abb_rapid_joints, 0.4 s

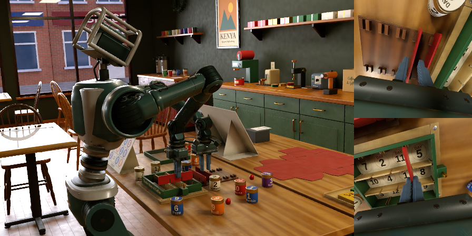R joints 109 6 -132 118 -88 46 103, 310 -28 83, -2 1 -100, 1 -100 -1, 3. L joints 93 12 -121 80 -80 61 -24, 485 45 61, 0 0 -100, -100 -2 0, 22. Torso joints 430. Base. Camera -385 -1510 621, 42 89 -18, 90 -44 -4
T_ROB_R: MoveAbsJ [109.3,6.4,-131.5,117.9,-88.2,46.0,102.5], vmax, fine, tool0;
T_ROB_R: g_MoveTo 2.7;
T_ROB_L: MoveAbsJ [93.4,11.8,-121.2,80.2,-80.2,60.8,-23.8], vmax, fine, tool0;
T_ROB_L: g_MoveTo 22.4;
Set_torso [430.2];
Set_base [0.0,0.0,0.0];

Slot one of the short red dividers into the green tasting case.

T_ROB_R: MoveAbsJ [105.2,6.3,-132.0,116.2,-92.4,46.6,104.1], vmax, fine, tool0;
T_ROB_R: g_MoveTo 0.0;
T_ROB_L: MoveAbsJ [90.9,10.8,-121.9,77.9,-81.1,59.6,-24.3], vmax, fine, tool0;
Set_base [-0.2,0.0,0.0];
